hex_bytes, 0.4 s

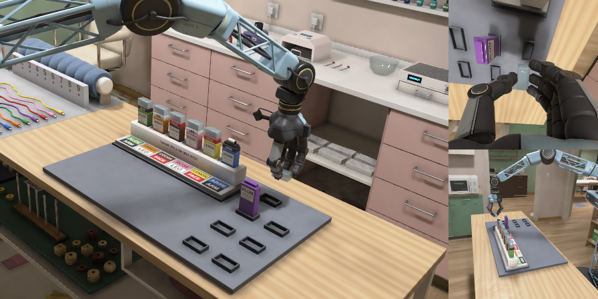R 217 702 1322, 3 100 3, 57 -4 82, 19, tips 0 -22 175, 30 19 178, 0 20 178, -30 19 178. Camera 1692, 3 44 90, 100 -8 0

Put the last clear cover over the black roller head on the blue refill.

B8687B5707F18028A8F8D800800800800800800800800800800800800
